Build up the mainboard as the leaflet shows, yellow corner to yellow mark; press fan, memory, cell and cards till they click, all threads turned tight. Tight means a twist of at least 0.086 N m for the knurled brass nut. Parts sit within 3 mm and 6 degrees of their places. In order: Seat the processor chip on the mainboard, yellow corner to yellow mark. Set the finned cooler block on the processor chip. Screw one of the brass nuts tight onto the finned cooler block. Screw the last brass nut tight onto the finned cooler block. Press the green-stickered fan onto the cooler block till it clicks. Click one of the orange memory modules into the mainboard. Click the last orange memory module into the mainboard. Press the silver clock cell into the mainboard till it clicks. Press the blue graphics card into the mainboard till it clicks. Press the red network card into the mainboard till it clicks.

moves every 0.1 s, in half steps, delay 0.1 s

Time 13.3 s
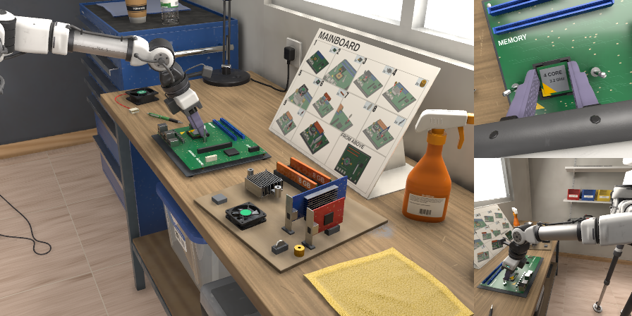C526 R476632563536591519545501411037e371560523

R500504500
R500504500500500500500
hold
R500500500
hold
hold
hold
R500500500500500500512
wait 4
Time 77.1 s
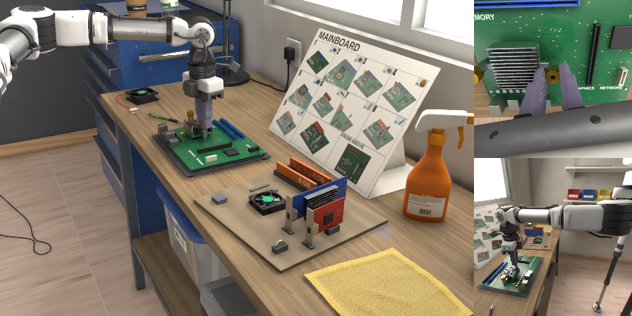C526 R480624551501600501562500422017e392559526

R500502498500488500500
R500502498500480500500
R498500500500464500500
R498498502500446500500e500494500
R500498502500418500500
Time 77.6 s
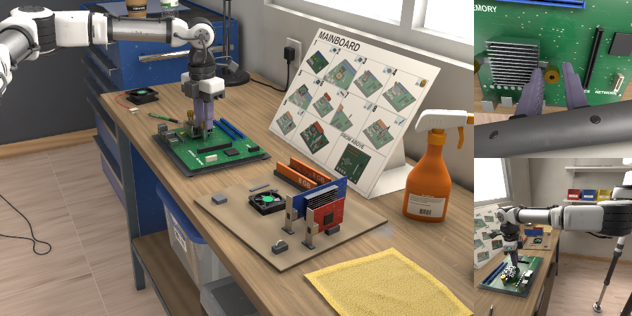C526 R480624550501600501573500432024e392559526

R502500500500394500500e504488499
R500502500500380500500
R500500500500378500500e502492500
R500498500500378500500e502490500
R500498500500378500500
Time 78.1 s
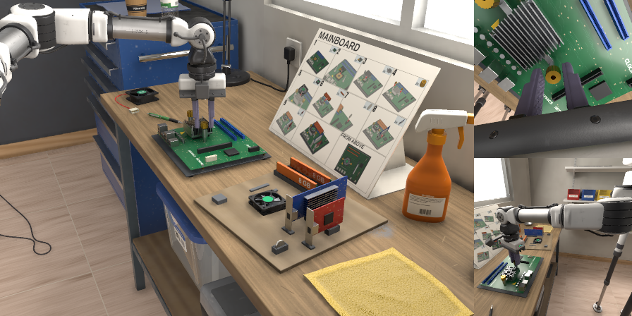C526 R480624551501600501599499516024e392558526

R500500500500378500500e504488499
R500502500500378500500
R500500500500378500500e504490499
R500498500500378500500
R500498500500378500500e504488499
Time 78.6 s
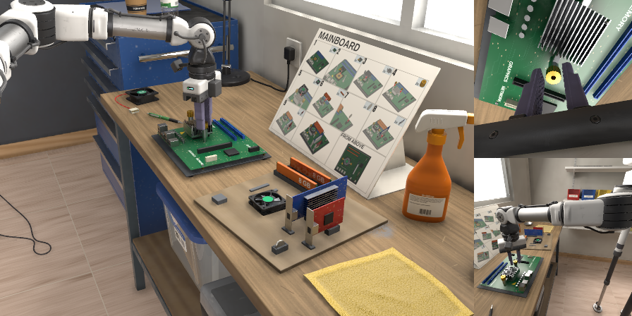C526 R480624551501600501532499595024e393555525

R500500500500378500500
R500500500500378500500e502484498
R500502500500378500500
R500500500500378500500e502484498
R500500500500378500500
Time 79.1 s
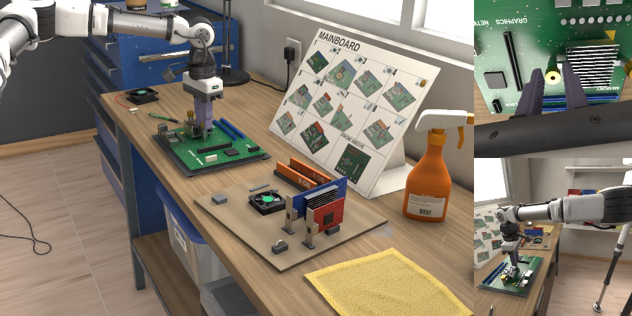C526 R480624551501600501432500573024e393552525

R500500500500378500500e504482497
R500500500500378500500
R500500500500378500500e506482497
R500500500500378498500
R500500500500378500500e503480495
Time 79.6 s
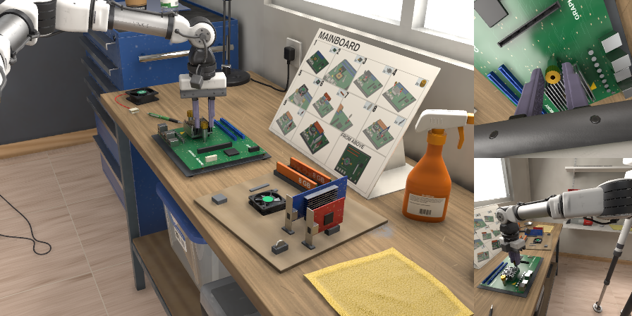C526 R480624551501600501403501474024e394548525

R500500500500380500500
R500500500500398500500e508482497
R500500500500422500500
R500500500500456500500
hold
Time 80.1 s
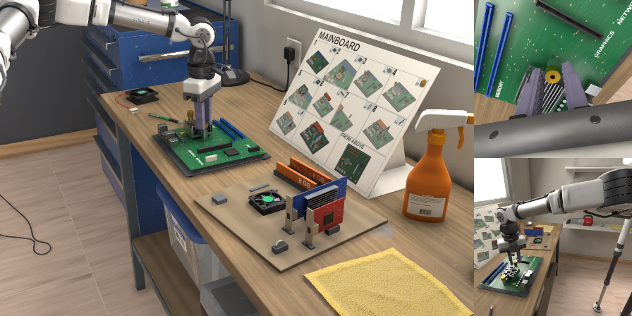C526 R480624551501600501464501407024e396544524

hold
hold
R500500500500502500490
R500500500500506500500
R500500500500512500500
R500500500500518500500
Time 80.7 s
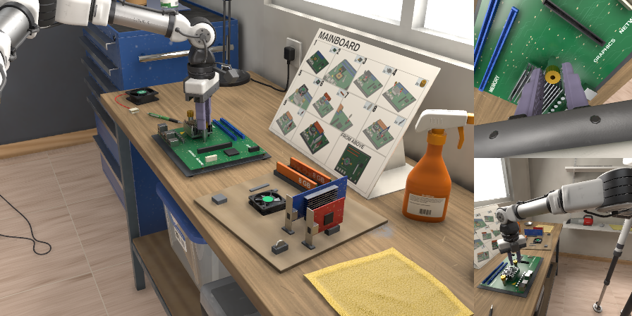C526 R480624551501600501469501405024e396544524

R500500500500534500500
R500500498500554500500e496504501
R500500498500582500500
R500500498500606500500e494514503
R500500498500620500500
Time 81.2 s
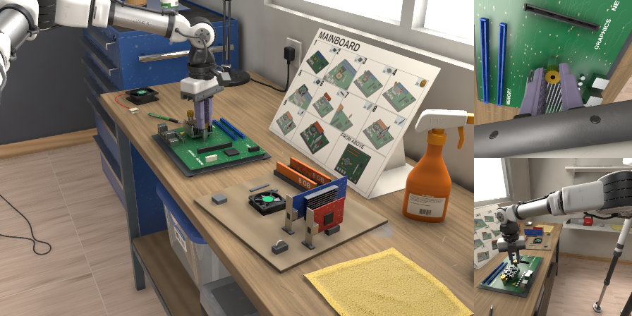C526 R480624551501600501435502424017e395546524

R500500498500624500500e496514503
R500500498498624500500
R500500498498624500500e498514502
R500500498500624500500
R500500498500624500500e494512501
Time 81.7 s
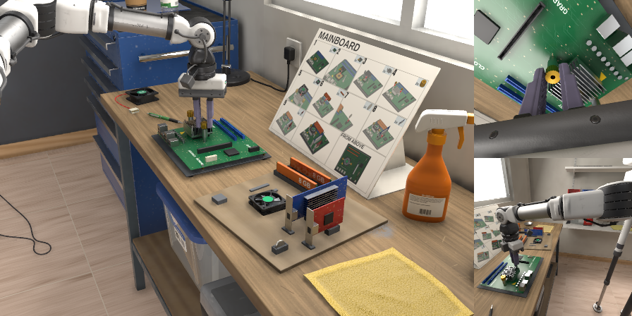C526 R480624551501600501402501521017e394550525

R500500498500622500500
R500500498500622500500e500510502
R500500498500624500500
R500500498500624500500e496510501
R498500498500622500500
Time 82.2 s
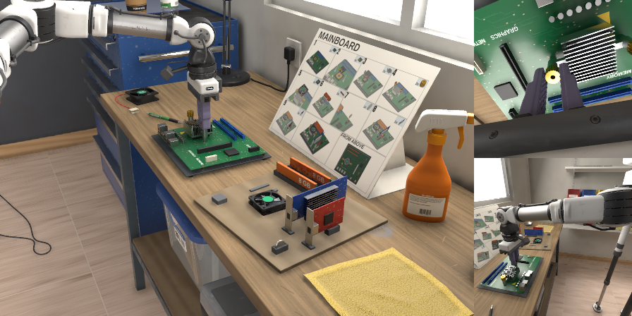C526 R480624551501600501474499597017e393554525

R498500498500622502500e498508500
R498500500500624502500
R500500500500624500500e498508500
R500500500500622500500
R500500500500622500500e500502500
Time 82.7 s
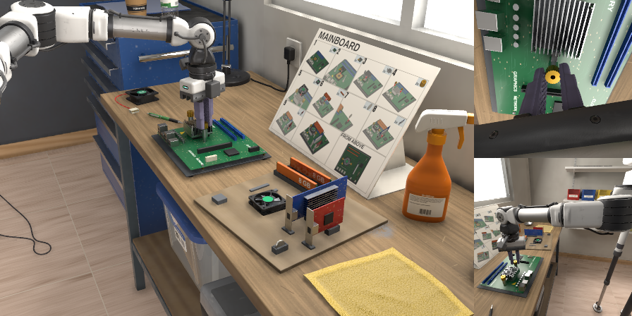C526 R480624551501600501574498568017e392557526

R500500500500624500500
R500500500500624500500e498508500
R500500500500624500500
R500500500500620500500e500502500
R500500500500602500500
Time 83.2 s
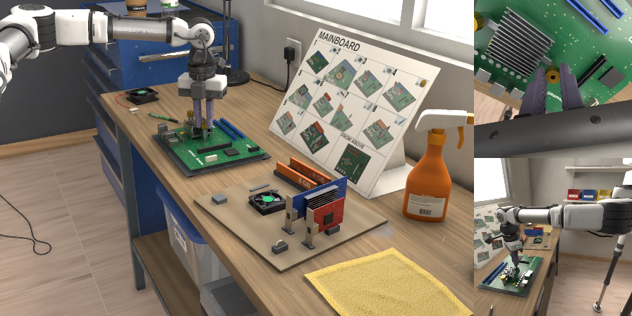C526 R480624551501600501594499466017e392559526

R500500500500578500500
R500500500500544500500
hold
hold
hold
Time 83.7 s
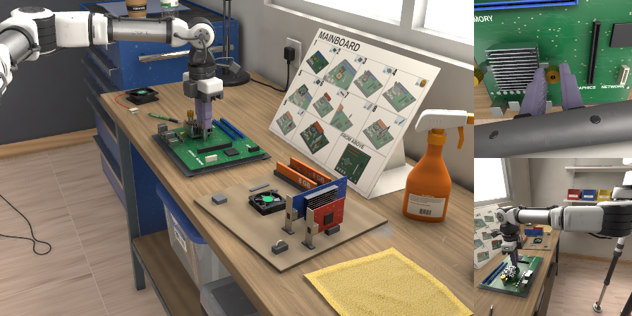C526 R480624551501600501560500420017e392560526

R500500500500498500510
R500500500500494500507
R500500500500488500500
R500500500500482500500
R500500500500466500500e502490500
R500500500500446500500
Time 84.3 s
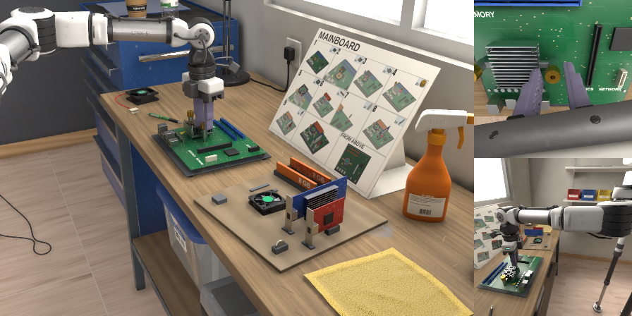C526 R480624551501600501566500425027e392560526

R500498500500418500500
R500500500500394500500e500498500
R500500500500380500500e502490500
R500500500500378500500
R500500500500378500500e502492500
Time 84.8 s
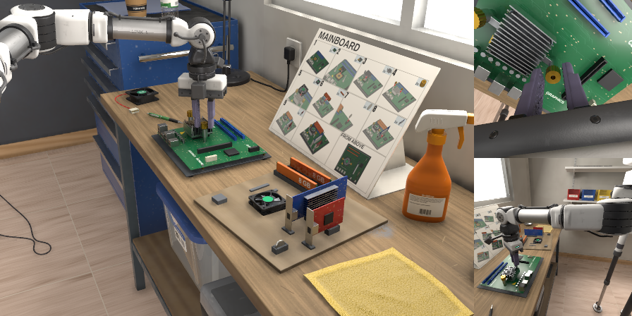C526 R480624551501600501600499491024e392558526

R500500500500376500500
R500500500500376500500e504486499
R500500498500378500500
R500500500500378500500e504488499
R500500500500376500500
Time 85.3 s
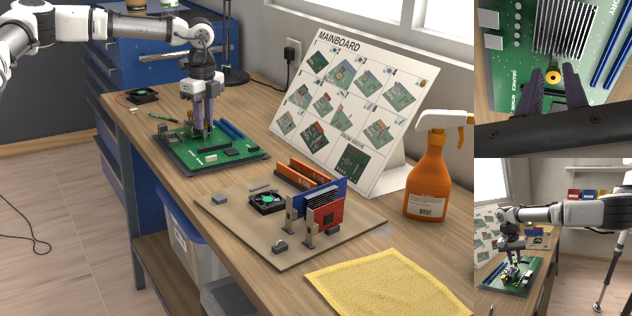C526 R480624551501600501554498584024e393556525

R500500500500376500500e504488499
R500500500500378500500
R500498500500378500500e506486499
R500500500498376500500
R500500500500376500500e504482497
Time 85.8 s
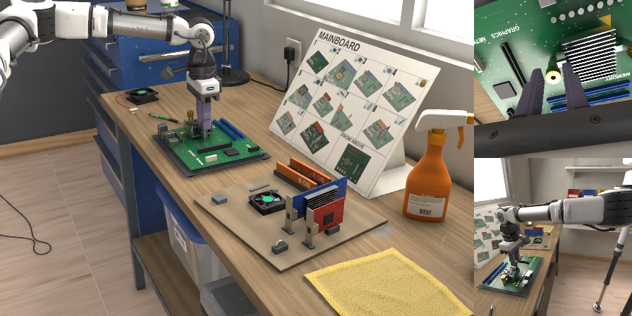C526 R480624551501600501450499587024e393553525

R500500500500378500500
R500500500500378500500e502484498
R500500500500376500500
R500500500500376500500e504482497
R500500500500378500500
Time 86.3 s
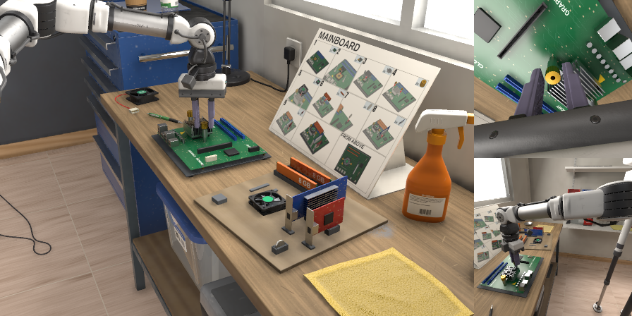C526 R480624551501600501400501496024e394550525

R500500500500378500500e503480495
R500500500500380500500
R500500500500398500500e503480495
R500500500500422500500
R500500500500456500500
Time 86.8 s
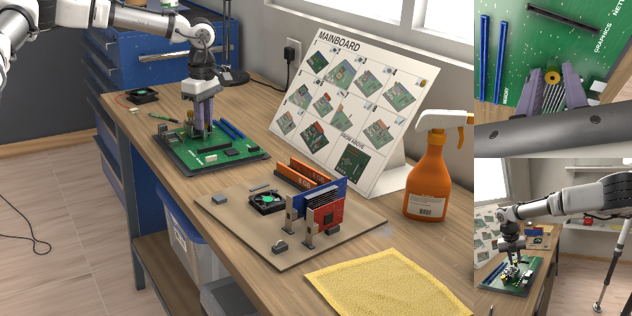C526 R480624550501600501453501412024e395545524

R500500500
hold
hold
R500500500500502500490
R500500500500504500500
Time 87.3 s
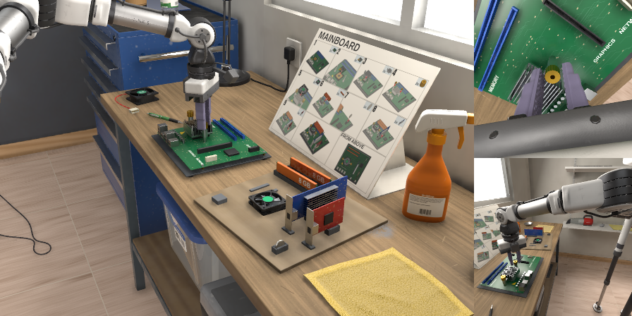C526 R480624551501600501470501404024e395544524

R500500500500510500500
R500500500500520500500
R500500498500536500500
R500500498500554500500
R500500498500582500500e498510502
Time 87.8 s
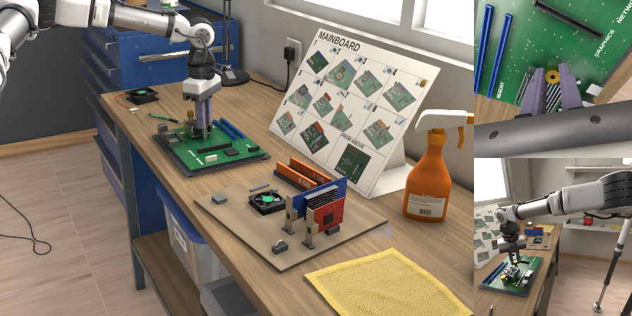C526 R480624551501600501453502412016e395545524

R500500498500606500500
R500500498500620500500e496514503
R500500498500624500500
R500500498500624500500e496514503
R500500498498624500500
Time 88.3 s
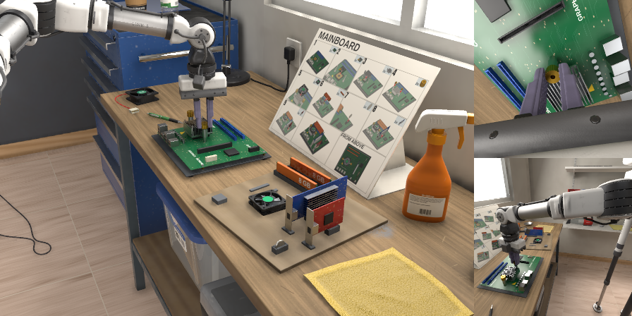C526 R480624551501600502402502478016e394549525

R500500498498624500500e498516502
R500500498500624500500
R500500498500624500500e496510501
R500500498500624500500
R498500498500624500500e496506501
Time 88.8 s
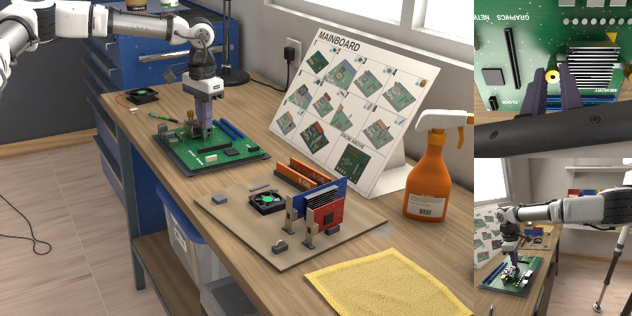C526 R480624551501600501444500583016e393553525

R498500498500622500500
R498500498500622502500e498508500
R498500498500622502500
R498500500500624500500e502508502
R498500500500624500500
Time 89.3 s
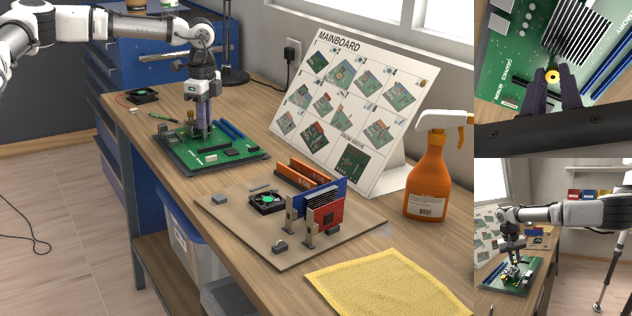C526 R480624551501600501548498588016e393556526

R498500500500624500500e498506500
R498500500500622500500
R498500500500622500500e498506500
R500500500500622500500
R500500500500624500500e500504500
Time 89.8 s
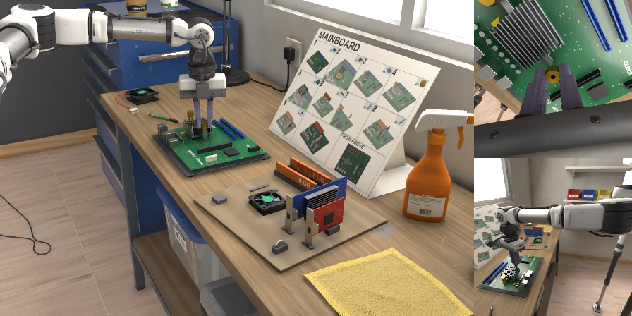C526 R480624551501600501600499498016e392558526

R500500500500620500500
R500500500500602500500e500502500
R500500500500578500500
R500500500500544500500
hold
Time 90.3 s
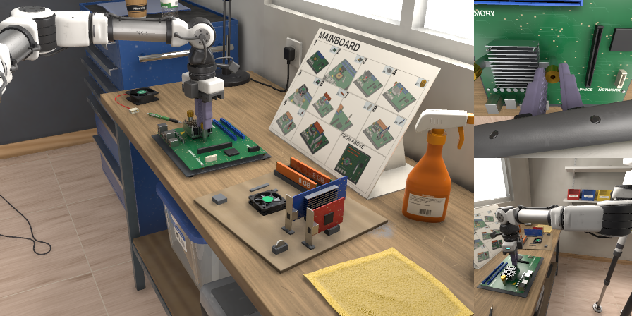C526 R480624551501600501566500425016e392559526

hold
R500500500500500500500
hold
R500500500500500500508
R500500500500498500500
R500500500500494500500
R500500500500490500500
R500500500500482500500
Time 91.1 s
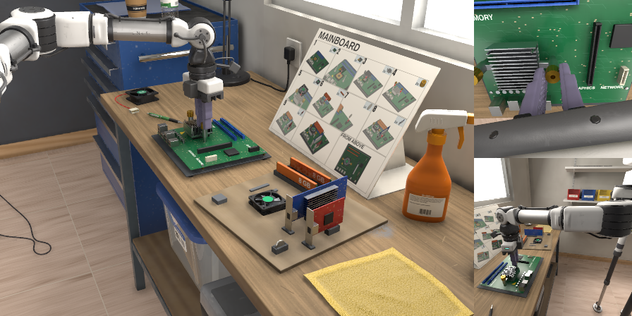C526 R480624551501600501562500422024e392560526

R500500500500466500500e502492500
R500500500500446500500
R500500500500418500500
R500500500500392500500e500494500
R500500500500380500500
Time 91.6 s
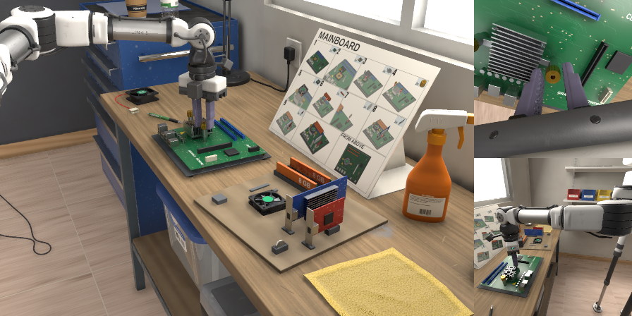C526 R480624551501600501592499460024e392559526

R500500500500378500500e502490500
R500502500500378500500
R500500500500376500500e502490500
R500498500500376500500
R500498500500376502500e506486499
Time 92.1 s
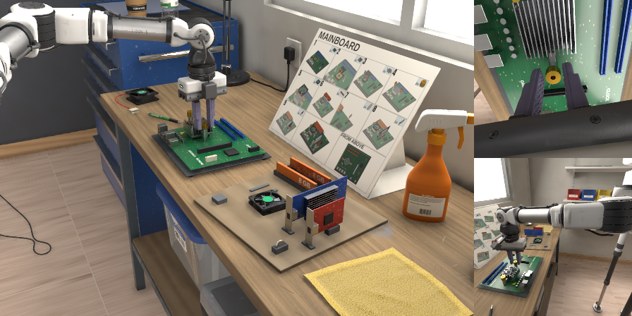C526 R480625551501600501585498553024e392557526

R500502500500378500500
R500500500500378500500e504488499
R500500500500378500500
R500498500500376500500e504488499
R500500500500376500500e500486498
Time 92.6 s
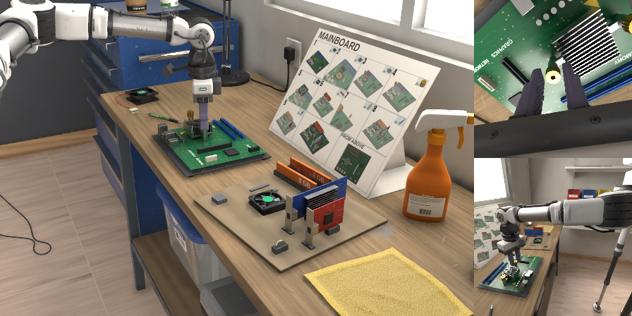C526 R480624551501600501481499598024e393555525

R500500500500378500500
R500500498498378500500e506488499
R500500500500376500500
R500500502500376500500e504482497
R500500500500378500500
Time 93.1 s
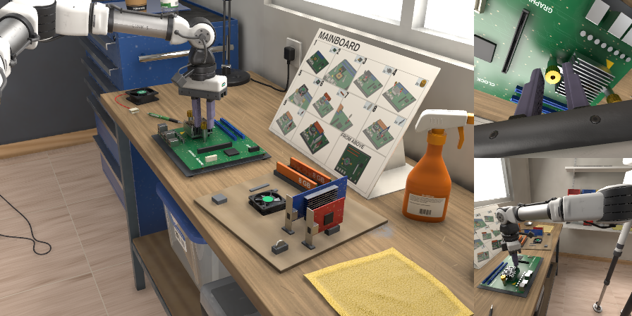C526 R480624551501600501404500528024e394552525

R500498500500378500500e504482497
R500500500500376500500
R500500500500376500500e506482497
R500500500500380500500
R500500500500400500500e503480495
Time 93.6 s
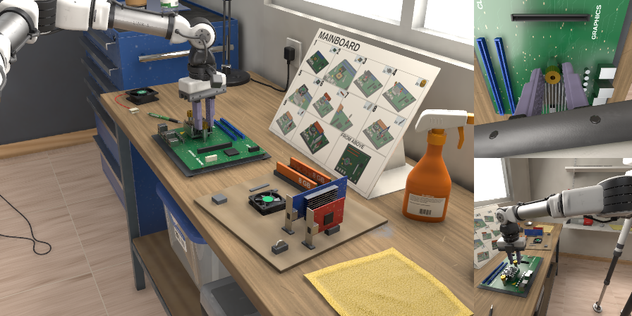C526 R480624551501600501431501428024e395548524

R500502498500422500500
R500500500500456500500
hold
hold
R500500500500500500500
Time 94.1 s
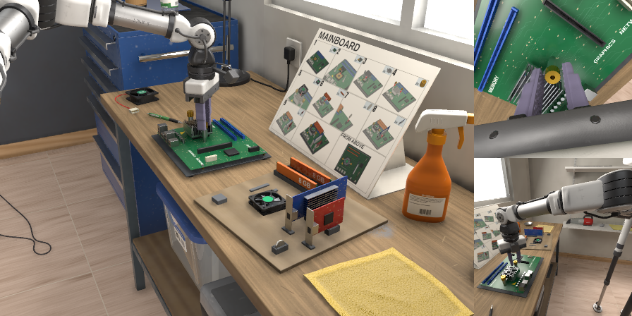C526 R480624551501600501471501404024e395545524

hold
R500500500500500500490
R500500500500502500500
R500500500500506500500
R500500500500512500500
R500500500500518500500
R500500498500534500500
R500500500500554500500
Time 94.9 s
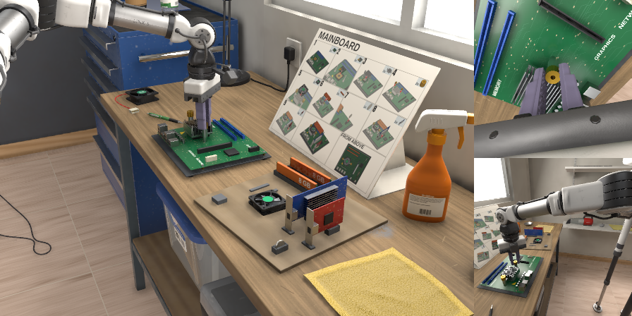C526 R480624551501600501461501408017e395546524

R500500500500582500497e498510502
R500500500500606500500
R500500498500620500500e496514503
R500500498500624500500
R500500498500624500500e496514503
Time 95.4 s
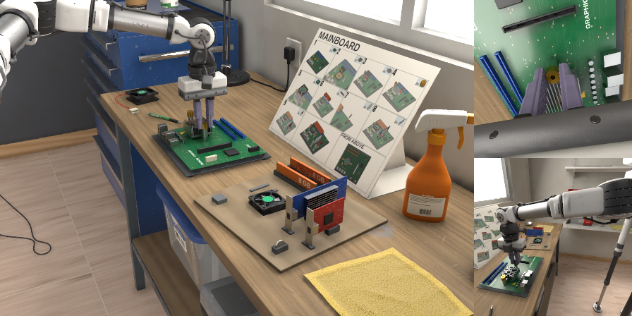C526 R480624551501600501405501468017e394549525

R500500498500622500500
R500500498500622500500e498514502
R500500498498624500500e496512501
R500500498498624500500
R500500500500622500500e500512502
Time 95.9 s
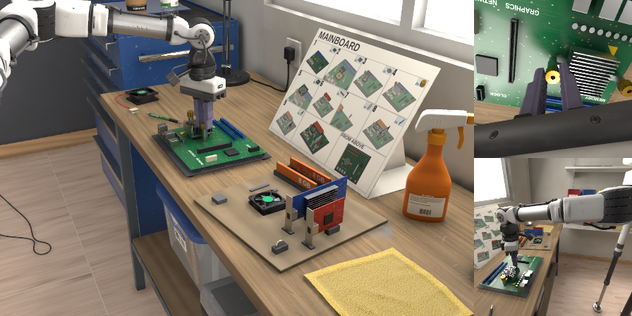C526 R480625551501600501428500569017e393552525

R500500500500622500500
R500500498500624500500e496510501
R500500498500624500500
R500500498500624500500e498506500
R500500500500622500500
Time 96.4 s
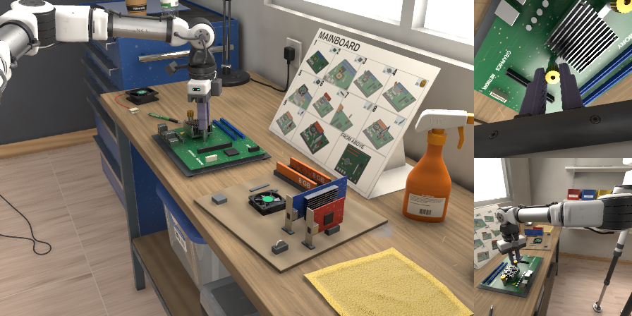C526 R480625551501600501528499596017e393556526

R500500500500622500500e500504500
R500500500500622500500
R500500500500624500500e498508500
R500500500500624500500
R500500500500624500500e500502500
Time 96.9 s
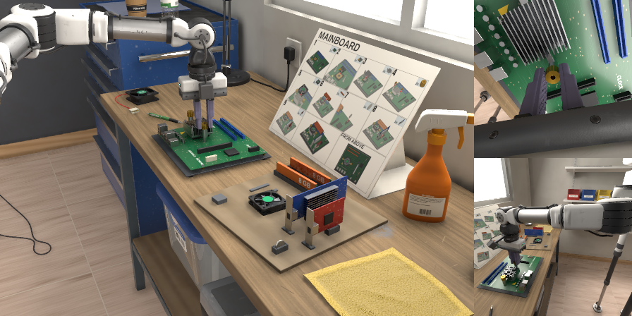C526 R480625551501600501598499519017e392558526

R500500500500622500500
R500500500500620500500e500502500
R500500500500602500500
R500500500500578500500
R500500500500544500500
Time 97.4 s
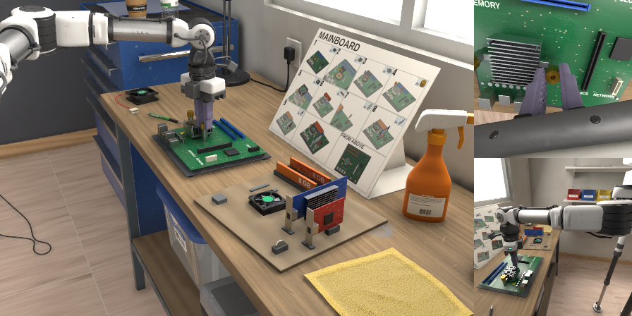C526 R480625551501600501570500428017e392559526

hold
hold
hold
R500500500500498500507
R500500500500496500500
R500500500500490500500
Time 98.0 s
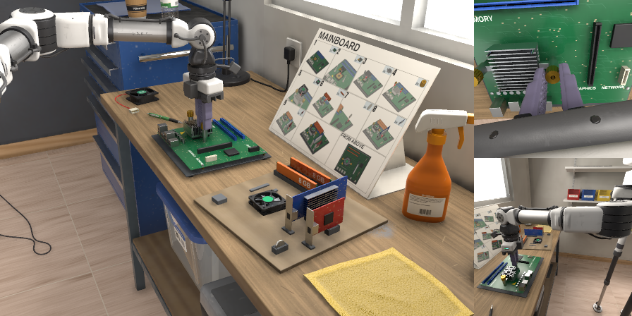C526 R480625551501600501561501420017e392560526

R500500500500480500500e496494499
R500500500500464500500
R500500500500446500500
R500500500500422500500e502492500
R500500500500400500500
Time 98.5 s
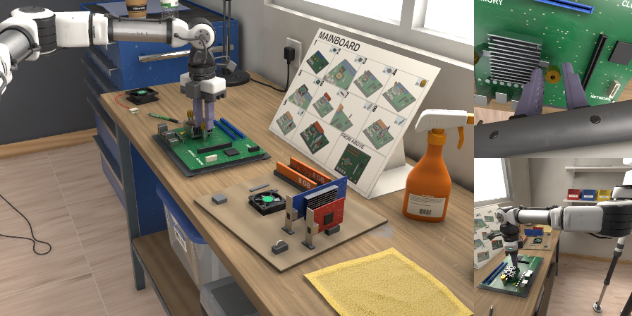C526 R480625551501600501582500443024e392560526

R500500500500388500500e502492500
R500500498500386500500
R500500500500386500500e502490500
R500500500500386500500
R500500500500386500500e502492500
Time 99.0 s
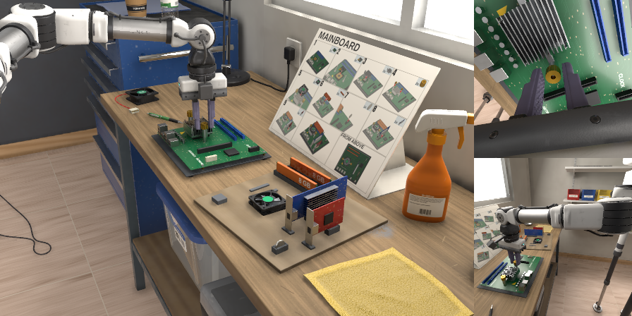C526 R480625551501600501593499537024e392558526

R500500500500386500500
R500500500500386500500e502492500
R500500500500386500500
R500500500500386500500e504488499
R500500500500384500500
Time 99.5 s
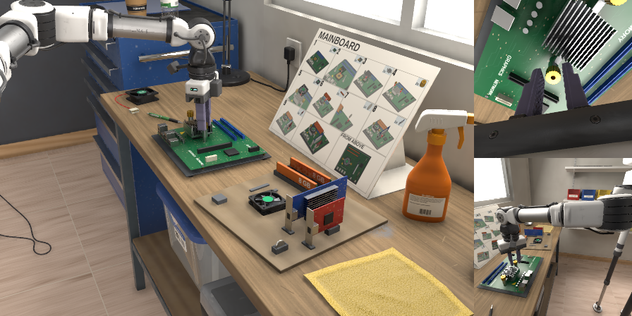C526 R480625551501600501518499598024e393556526

R500500500500384500500e500486498
R500500500500386500500
R500498500500386500500e506484499
R500500500498386500500
R500500500500386500500e502486498
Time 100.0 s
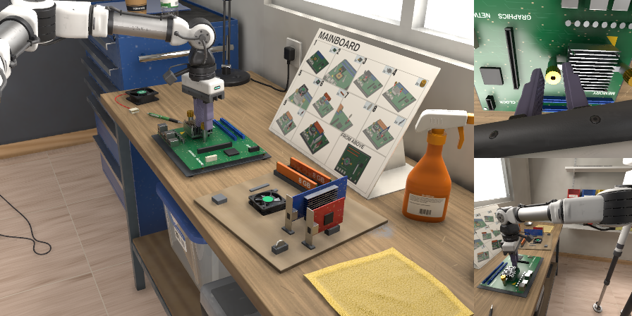C526 R480625551501600501425500567024e393553525

R500500500500386500500
R500500500500386500500e502484498
R500500500500386500500
R500500500500386500500e504484497
R500500500500388500500
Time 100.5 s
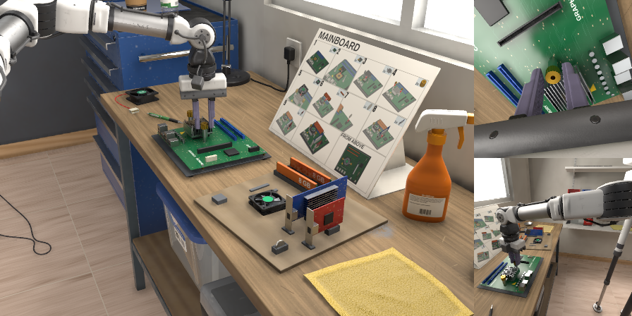C526 R480625551501600501404501472024e394550525

R500500500500402500500e499484496
R500500500500424500500
R500500500500456500500
R500500500
hold
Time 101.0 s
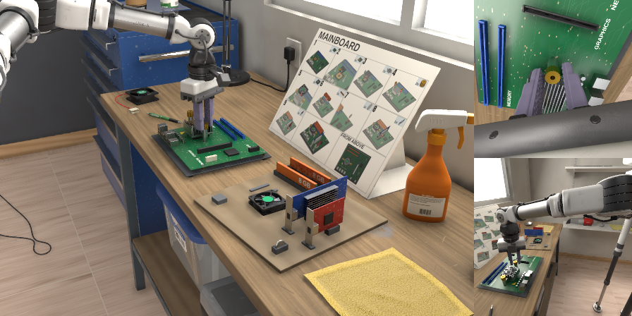C526 R480625551501600501441501419024e395547524

hold
R500500500500502500490
R500500500500506500500
R500500500500512500500
R500500500500518500500
R500500500500534500500
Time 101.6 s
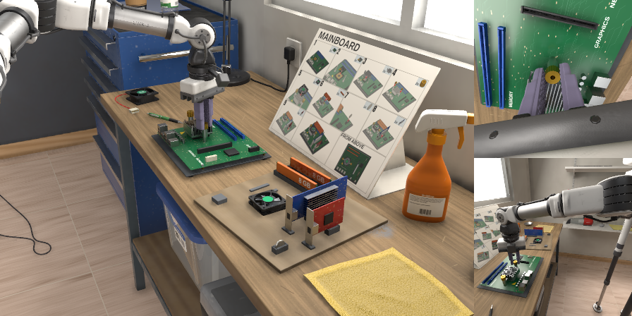C526 R480625551501600501437502423017e395547524

R500500500500554500500e498504500
R500500500500582500500
R500500500500604500497e498512502
R500500500500616500500
R500500498500620500500e498512502
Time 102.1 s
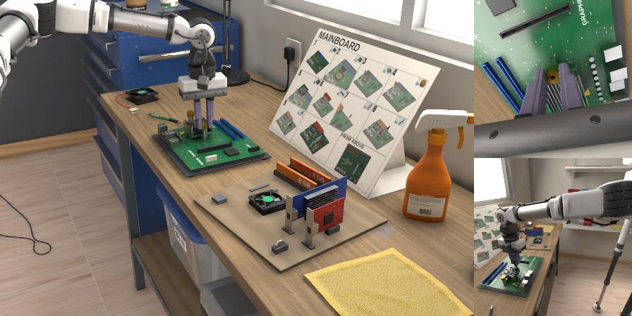C526 R480625551501600501403501478016e394550525

R500500500500622500500
R500500500500620500500e496508501
R500500500500620500500
R500500500500620500500e496510501
R500500500500620500500
